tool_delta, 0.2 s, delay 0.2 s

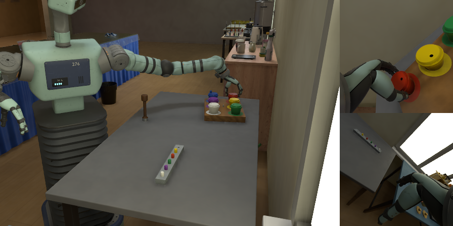R -475 361 840, 0 100 0, 88 0 -47, 81, tips 13 -10 103, 18 89 104, 3 90 105. L 357 499 1631, 0 100 0, -100 0 9, 52, tips 11 -10 105, 20 -74 105, 5 -74 105. Base. Camera 575, 0 35 94, 100 0 0

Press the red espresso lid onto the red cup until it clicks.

R501501499500500500500t500500500i500500500m500500500 L499500504499500499506t500502500i500498500m500498500 B500500500
